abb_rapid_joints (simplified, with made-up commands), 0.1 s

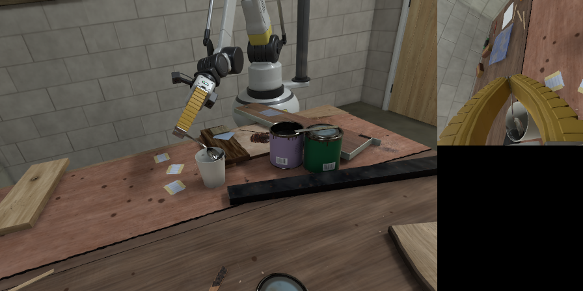R joints 31 30 148 14 23 -145, 654 -342 136, 84 -39 -37, -53 -46 -71, 0. Torso joints 7. Camera 1203 -249 380, -88 -1 -47, 6 99 -12
MoveAbsJ [30.6,30.5,148.3,13.8,22.7,-145.0], v10, fine, tool0;
g_MoveTo 0.0;
Set_torso [7.3];

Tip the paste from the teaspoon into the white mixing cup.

MoveAbsJ [31.1,29.8,147.1,14.8,22.7,-145.9], v50, fine, tool0;
